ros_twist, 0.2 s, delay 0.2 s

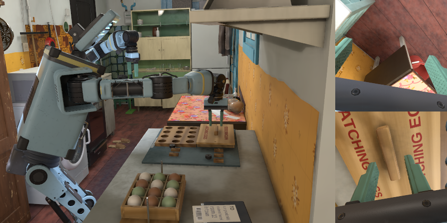R 664 -343 89, 0 -1 -100, -82 57 0, 40. L 430 168 295, 0 0 -100, 0 100 0, 110. Base. Camera -148 -1580 540, 40 88 -25, 91 -42 -3

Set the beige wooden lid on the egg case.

right_twist: {linear: {x: 0.001, y: -0.001, z: -0.039}, angular: {x: 0.00, y: 0.00, z: 0.00}}
right_gripper: {position: 0.040}
left_twist: {linear: {x: 0.000, y: 0.000, z: 0.000}, angular: {x: 0.00, y: 0.00, z: 0.00}}
left_gripper: {position: 0.110}
cmd_vel: {linear: {x: 0.000, y: 0.000}, angular: {z: 0.00}}
